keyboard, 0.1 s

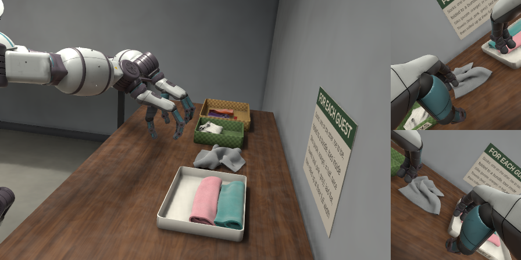R -66 458 1233, 17 98 -4, 98 -17 -10, 58, tips 21 19 153, 30 97 154, 6 97 154. L -34 458 1413, 17 99 -3, -96 17 23, 58, tips 21 -19 153, 30 -97 154, 6 -97 154. Base. Camera 1402, 3 33 94, 100 -9 0

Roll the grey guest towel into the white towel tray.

R> d10 f2 w5 x1 thumb 0 2 0 L> d10 f3 w5 x1 index 0 1 0 middle 0 1 0
